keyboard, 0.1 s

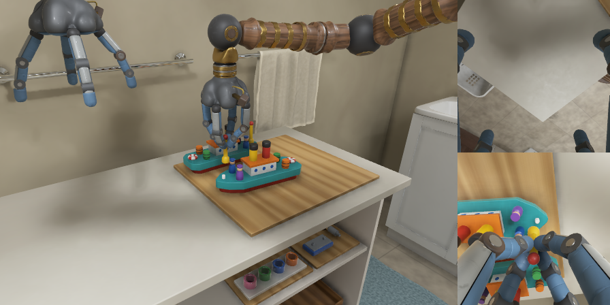R -10 335 810, 0 100 1, -93 0 37, 7, tips 0 -14 178, 13 0 178, 0 13 179, -13 -1 179. L -319 154 677, 0 100 0, 85 0 53, 195, tips 0 110 179, 110 0 179, 0 -110 179, -110 0 179. Camera 501, 0 42 91, 100 0 0

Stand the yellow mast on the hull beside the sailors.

R> a1 f5 s1 x7
